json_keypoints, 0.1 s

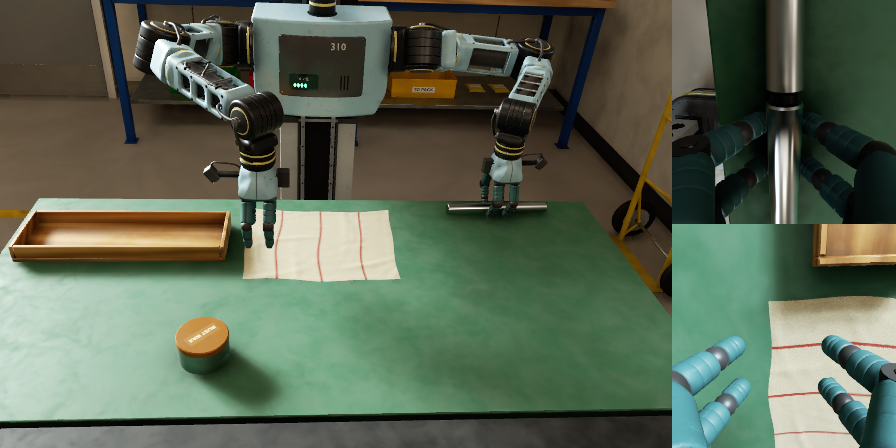R 565 -116 102, 0 0 -100, -100 1 0, 55, tips 19 -36 131, 19 35 131, -19 35 131, -19 -35 131. L 343 394 14, 0 0 -100, 100 6 0, 18, tips 19 17 130, 19 -17 131, -19 -17 131, -19 18 131. Base. Camera 1448 -41 706, -83 6 -56, 4 100 4
{"right": {"points": [565.5, -116.1, 221.6, 602.5, -116.6, 101.5, 527.8, -116.1, 101.7], "thumb": [18.6, -35.8, 130.7], "index": [18.6, 35.1, 131.0], "middle": [-18.6, 35.1, 131.0], "ring": [-18.6, -35.1, 131.0]}, "left": {"points": [343.4, 394.4, 134.4, 362.3, 395.0, 14.4, 324.1, 392.9, 14.5], "thumb": [18.7, 17.4, 130.4], "index": [18.6, -17.1, 130.6], "middle": [-18.6, -16.9, 130.7], "ring": [-18.6, 17.6, 130.6]}, "base": [0.0, 0.0, 0.000]}

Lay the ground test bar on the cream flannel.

{"right": {"points": [565.5, -116.2, 221.5, 602.6, -116.7, 101.4, 527.7, -116.1, 101.6], "thumb": [18.6, -35.9, 130.7], "index": [18.6, 35.5, 131.1], "middle": [-18.6, 35.5, 131.1], "ring": [-18.6, -35.5, 131.1]}, "left": {"points": [343.0, 394.6, 140.1, 354.5, 395.0, 20.1, 331.3, 393.6, 20.1], "thumb": [18.6, -13.9, 112.3], "index": [18.6, 26.0, 99.1], "middle": [-18.6, 26.5, 98.5], "ring": [-18.6, -26.7, 98.4]}, "base": [0.0, 0.1, 0.000]}
